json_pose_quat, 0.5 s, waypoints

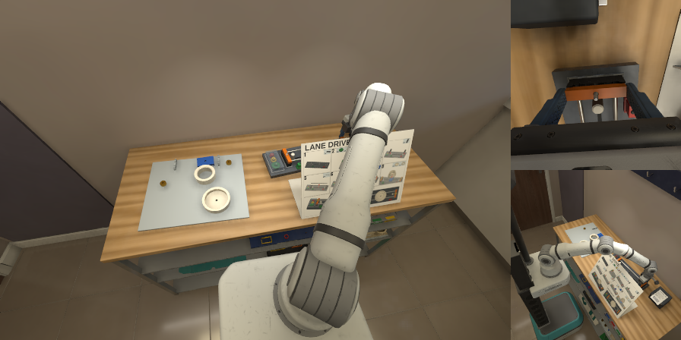R 649 -397 64, 0 0 -100, -99 -11 0, 83. Base. Head -9 52. Camera -2 139 763, 61 -9 -78, -15 -99 0
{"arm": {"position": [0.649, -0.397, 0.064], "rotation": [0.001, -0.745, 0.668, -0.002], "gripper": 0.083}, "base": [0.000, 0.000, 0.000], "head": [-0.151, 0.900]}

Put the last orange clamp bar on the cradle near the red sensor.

{"arm": {"position": [0.649, -0.397, 0.063], "rotation": [-0.001, -0.745, 0.668, 0.002], "gripper": 0.098}, "head": [-0.154, 0.899]}
